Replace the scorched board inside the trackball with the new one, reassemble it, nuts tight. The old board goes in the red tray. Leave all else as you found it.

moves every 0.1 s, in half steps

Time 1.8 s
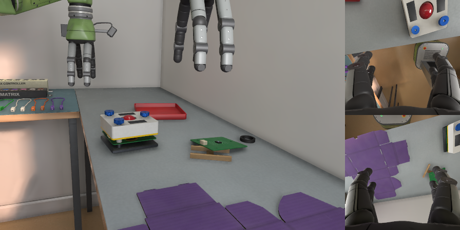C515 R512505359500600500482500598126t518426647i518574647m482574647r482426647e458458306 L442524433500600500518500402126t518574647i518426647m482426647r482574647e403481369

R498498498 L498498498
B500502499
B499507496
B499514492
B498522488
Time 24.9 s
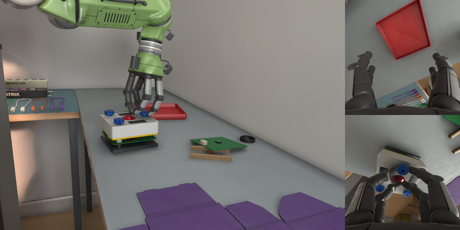C515 R481544425485598486567500426024t519480646i518521647m482507647r482491646e426474392 L480524510500600500476500403126t518574647i518426647m482426647r482574647e418481468

R494498513500620500500t500495501i500504500m500506500r500493500
R496498515500622500500m500512500r500488500
R498500512500622500500t500499500i500501499m500513500r500489500
R500498512500620500500t500501500i500499499
R504498512500620500500t500502500
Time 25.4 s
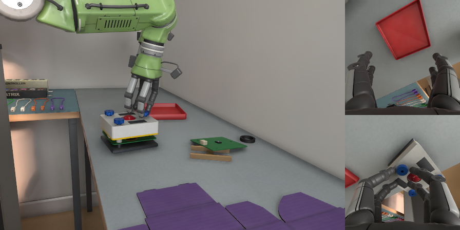C515 R480544429481598507463500407030t519477646i518523646m482520646r482479646e425481388 L480524510500600500476500403126t518574647i518426647m482426647r482574647e418481468

R506498511500620500500i500499500
R509500507500622500500m500501500
R511500505500622500500
R510500503500622500500
R512498500500620500500
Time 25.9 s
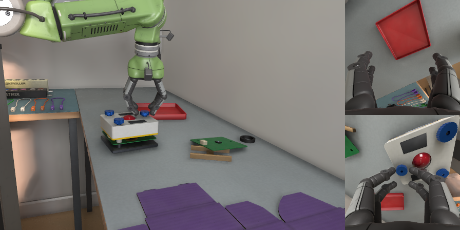C515 R484544432498598520400499491028t519478646i518522646m482522647r482478646e417489383 L480524510500600500476500403126t518574647i518426647m482426647r482574647e418481468

R512498496500620500500
R511498493500622500500
R509500491500622500500
R509500489500620498500
R506500487500620498500t500502500i500498500m500497500r500502500
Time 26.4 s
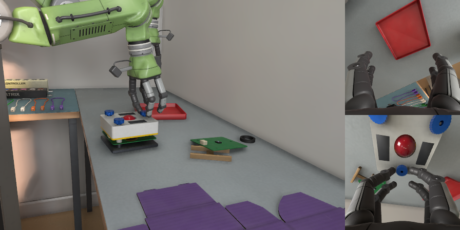C515 R488544430517598511447500585028t519478646i518522646m482522647r482478646e412492382 L480524510500600500476500403126t518574647i518426647m482426647r482574647e418481468

R502498484500622500500t500505500i500496500m500495500r500504500
R498498484500622500500i500496500m500495500r500504500
R496498486500622500500t500505500i500496500m500495500r500504500
R492500485500620500500t500499500i500501500m500495500r500504500
R490498487500620500500i500501500m500495500r500504500
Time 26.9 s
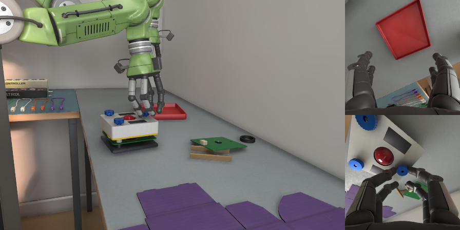C515 R488544426517598489553500585022t519481647i518520647m482515647r482483646e415491387 L480524510500600500476500403126t518574647i518426647m482426647r482574647e418481468

R487498490500622500500m500495500r500504500
R485498492500622498500m500495500r500504500
R485500494500612500500m500495500r500504500
R490498497500570500500m500495500r500505500
R494498497500526500500m500495500r500505500
